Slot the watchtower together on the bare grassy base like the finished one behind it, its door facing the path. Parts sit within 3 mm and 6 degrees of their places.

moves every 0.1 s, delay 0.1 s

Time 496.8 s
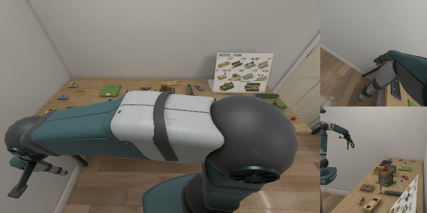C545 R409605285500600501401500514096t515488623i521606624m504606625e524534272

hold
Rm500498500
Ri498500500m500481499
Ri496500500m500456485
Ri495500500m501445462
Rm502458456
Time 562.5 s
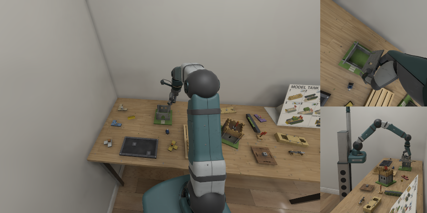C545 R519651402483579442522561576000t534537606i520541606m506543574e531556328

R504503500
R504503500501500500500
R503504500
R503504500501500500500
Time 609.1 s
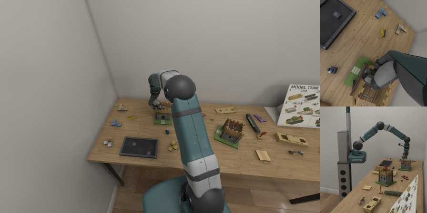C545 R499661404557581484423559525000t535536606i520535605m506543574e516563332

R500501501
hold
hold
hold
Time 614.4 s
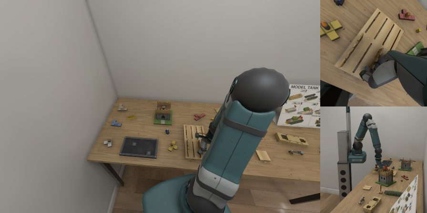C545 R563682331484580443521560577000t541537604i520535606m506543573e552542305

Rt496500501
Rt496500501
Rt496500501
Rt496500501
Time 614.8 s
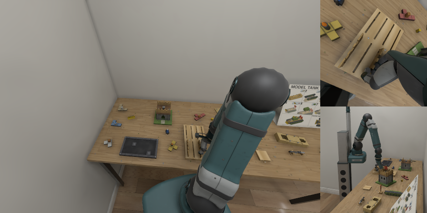C545 R563682331484580443521560577000t537537605i520535606m506543573e552542305

Rt496500500
Rt496501500
Rt496501500
hold
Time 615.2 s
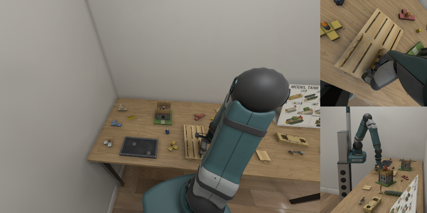C545 R563682331484580443521560577000t535537605i520535606m506543573e552542305

R500496500
R500491500
R500482500
R499475501
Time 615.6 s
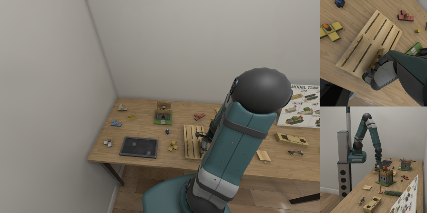C545 R563679331484580442521560577000t535537605i520535606m506543574e551541303

R494470509
R488468519
R481474531
R476483539
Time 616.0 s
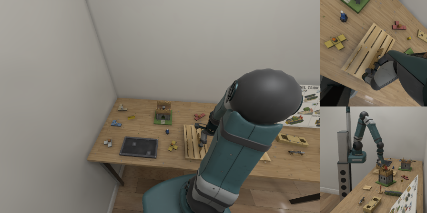C545 R559666337484580442521560577000t535537605i520535606m506543574e545537294

R474487542
R474487543499500500500
R474487543
R474487543
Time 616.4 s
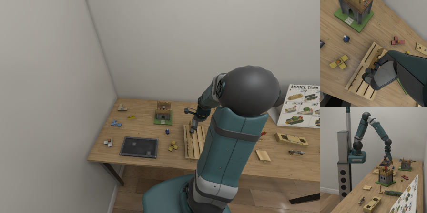C545 R548659355484579441521561577000t535537605i520535606m506543574e541538299

R474487542500501500500
R474487542
R474487542
R474487542500500500500
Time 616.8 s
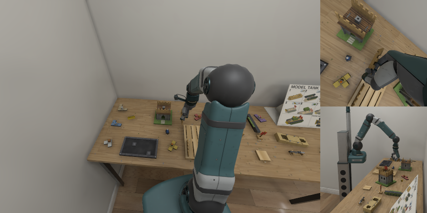C545 R536654374484579441521561576000t535537605i520535606m506543574e538542309

R474486542
R474487542
R476490540
R478494535
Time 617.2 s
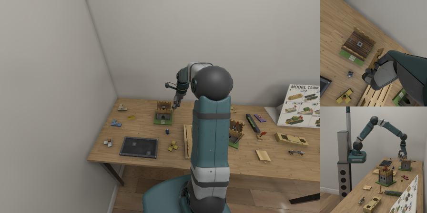C545 R524648393484579441521561576000t535537605i520535606m506543574e534548320

R486502523
R494510510500500500500
R498508503
hold
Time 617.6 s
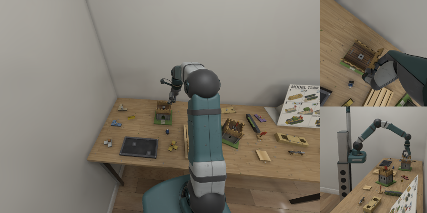C545 R519649401484579440521562576000t535537605i520535606m506543574e531555328

hold
hold
hold
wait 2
R501501500500501500500
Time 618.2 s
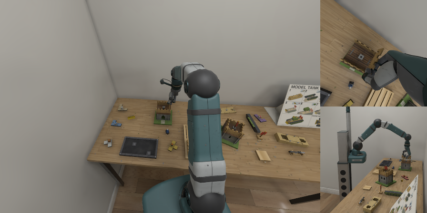C545 R519650401484579441521561576000t535537605i520535606m506543574e531555328

R501503500
R501504499500501500500
R501505499500502500500
R501505500
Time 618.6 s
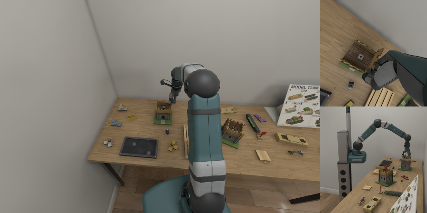C545 R519651401483579441523561576000t535537605i520535606m506543574e531555328

R500505500
R500505500
R500505500
R500505500
